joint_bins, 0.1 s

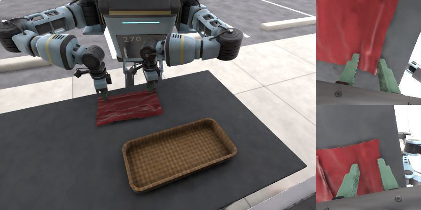R joints 121 49 -103 129 -97 81 160, 385 -191 27, -3 -1 -100, -98 -19 3, 35. L joints 118 18 -100 123 83 -83 26, 344 28 27, -1 0 -100, -98 -19 1, 35. Torso joints 348. Base. Camera 968 -2 552, -69 8 -72, 9 100 2

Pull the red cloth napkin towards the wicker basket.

126 127 126 126 126 126 127 81 126 128 126 127 125 129 127 80 128 128 128 128
